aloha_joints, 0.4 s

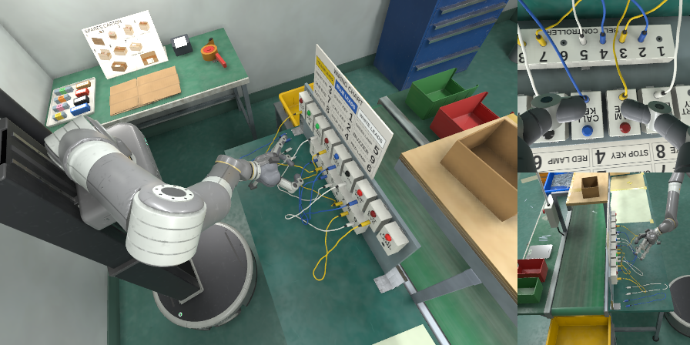R joints 73 73 44 136 10 -63 -123, 565 -135 984, 81 -7 -58, 17 98 11, 34, tips 0 -30 158, 30 125 157, 0 28 160, -30 125 157. Torso joints 956. Base. Camera 286 -576 1781, 17 53 -83, 87 -48 -13
[1.267, 1.279, 0.763, 2.382, 0.179, -1.108, -2.154, 0.22, 0.000, -0.030, 0.158, 0.030, 0.125, 0.157, 0.000, 0.028, 0.160, -0.030, 0.125, 0.157, 0.956, 0.000, 0.000, 0.000]

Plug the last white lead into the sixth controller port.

[1.135, 1.403, 0.777, 2.452, 0.351, -1.355, -2.162, 0.23, 0.000, -0.030, 0.158, 0.030, 0.125, 0.157, 0.000, 0.027, 0.160, -0.030, 0.124, 0.157, 0.957, 0.000, 0.000, 0.000]
